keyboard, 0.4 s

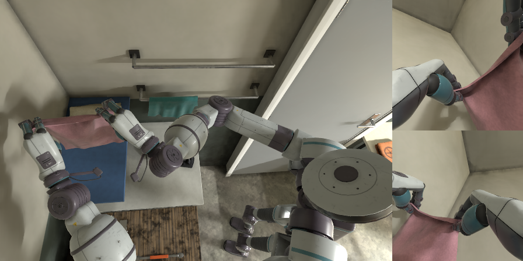R -240 639 410, -75 25 61, -19 -97 17, 0, tips 22 48 154, 30 65 155, 5 60 154. L -427 642 355, -58 26 77, 16 97 -21, 0, tips 21 -46 154, 31 -64 155, 6 -59 154. Base. Camera 2227, 7 87 48, 100 -8 0

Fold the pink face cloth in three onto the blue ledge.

-
